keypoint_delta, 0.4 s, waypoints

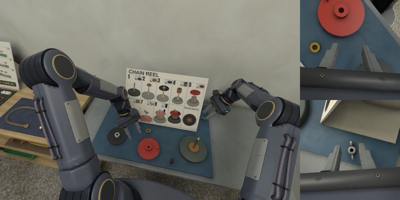R 322 661 475, -49 87 -7, -14 0 99, 34. L -79 658 353, 29 86 -41, -82 1 -58, 46. Base. Camera 728, 0 75 66, 100 0 0

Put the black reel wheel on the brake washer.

R500500500 L408505523481501499490502485 B500500500
